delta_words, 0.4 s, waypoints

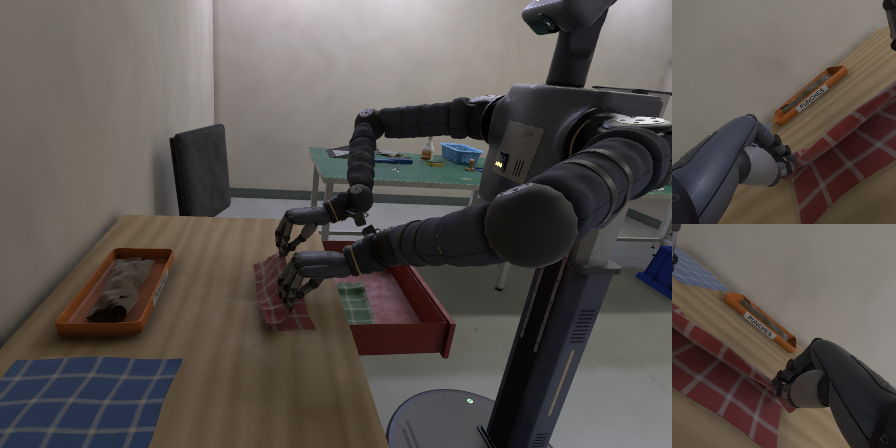R -87 419 892, -44 89 -12, -86 -46 -23, 0, tips 15 41 125, 22 51 126, 3 49 126, -12 47 122, -27 49 109. L -50 419 682, -46 89 -3, 89 46 5, 0, tips 15 -40 125, 22 -53 126, 4 -51 126, -13 -47 122, -28 -49 109. Base. Camera 1279, 3 36 93, 100 -9 0

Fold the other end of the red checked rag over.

R right 14 down 8 away 2 tipnear 2 tipleft 4t501519493i498491497m502494498r500500500l500499500 L right 15 down 8 away 2 tipleft 5t502482493i499511496m500505497r500499500l500500500 B500500500
